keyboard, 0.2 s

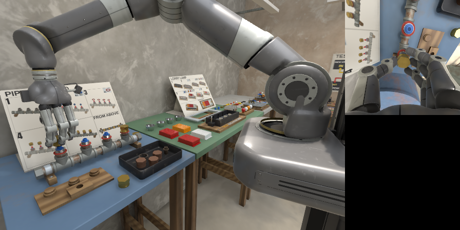R -367 215 523, 1 100 -1, 82 -1 -58, 28, tips 0 -24 175, 30 16 176, 0 28 179, -30 16 176. Base. Camera 1199, 0 27 96, 100 1 0

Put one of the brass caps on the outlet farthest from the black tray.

> a1 f1 w1 x15
